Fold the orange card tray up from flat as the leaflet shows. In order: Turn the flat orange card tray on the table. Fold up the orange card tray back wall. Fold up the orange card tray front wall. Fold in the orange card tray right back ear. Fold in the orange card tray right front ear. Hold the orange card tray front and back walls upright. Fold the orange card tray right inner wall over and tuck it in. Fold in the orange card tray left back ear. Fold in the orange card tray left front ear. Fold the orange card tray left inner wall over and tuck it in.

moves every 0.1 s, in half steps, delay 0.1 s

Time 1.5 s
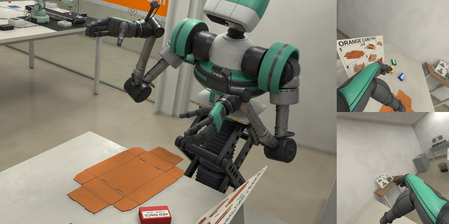C524 R457577557465531411408473527096t515488623i521606624m504606625r487607622l472604602e488647626 L532623503410543491488495599096t515512623i521394624m504394625r487393622l472396602e630661555

hold
B500497502
B501491507
B502482513
B503472519
B504464525
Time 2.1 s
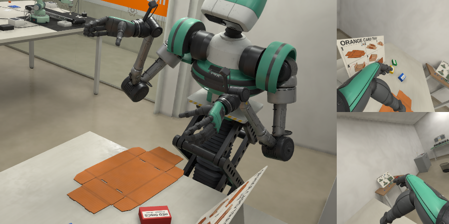C524 R455576555467531411407473525096t515488623i521606624m504606625r487607622l472604602e484647626 L532623504410542488485495599096t515512623i521394624m504394625r487393622l472396602e628661558

B505457531
B506451535
B506446539
B507442542
B508439543
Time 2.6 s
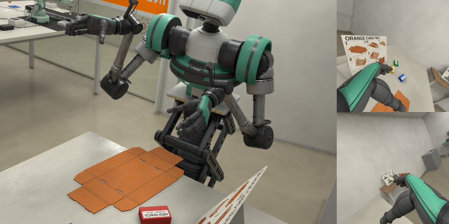C524 R441576552479531407404473513096t515488623i521606624m504606625r487607622l472604602e462647626 L523623511412542477472495596096t515512623i521394624m504394625r487393622l472396602e613661576

B508438543
B507439543
B507442542
B507446539
B506450536
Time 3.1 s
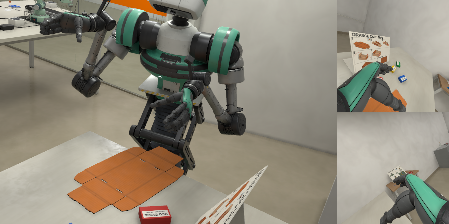C524 R423577545495530405404474497096t515488623i521606624m504606625r487607622l472604602e433647621 L512622518417543463457495590096t515512623i521394624m504394625r487393622l472396602e591661596

B505456531
B504464526
B503472520
B502481514
B501490507
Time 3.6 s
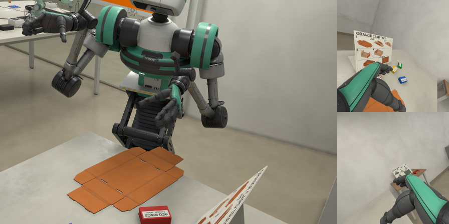C524 R414577539504531405404474487096t515488623i521606624m504606625r487607622l472604602e414647615 L504623520422543455448495585096t515512623i521394624m504394625r487393622l472396602e573661608

hold
hold
hold
hold
hold
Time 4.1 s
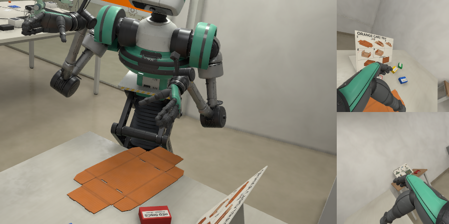C524 R414576539505531405405473487096t515488623i521606624m504606625r487607622l472604602e412647615 L504623521422542454448495585096t515512623i521394624m504394625r487393622l472396602e571661609

hold
hold
hold
Lm500502500
Li498500500m500519499r500511501l500502501
